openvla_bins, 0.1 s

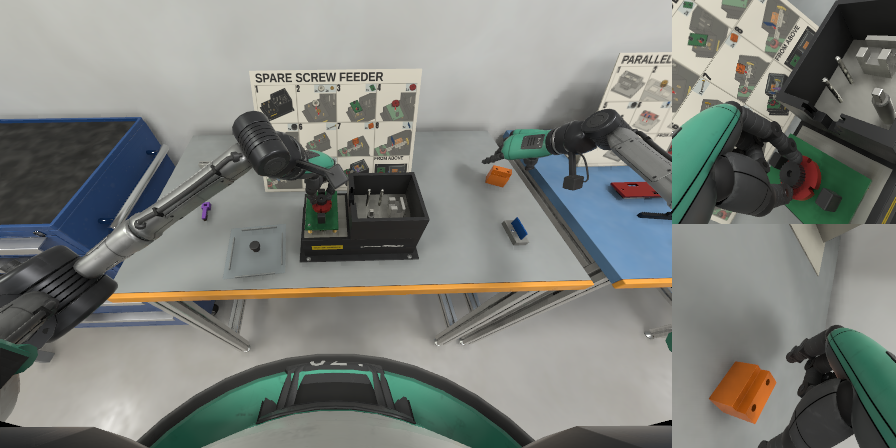R 477 -168 678, 32 11 94, -91 -25 33, 63, tips 15 -7 124, 15 100 126, 6 43 74, -10 40 66, -21 39 59. L -32 -58 520, 0 58 81, -48 71 -51, 2, tips 4 -34 125, 27 -59 126, 6 -44 73, -10 -42 64, -21 -40 58. Base. Head 0 52. Camera 1414, 0 -60 -80

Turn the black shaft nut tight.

128 128 128 128 128 128 169 128 128 128 128 128 128 128 128 128 128 128 128 128 128 128 128 128 128 128 128 128 2 124 133 129 131 123 130 128 128 128 128 128 128 128 128 128 128 128 128 128 128
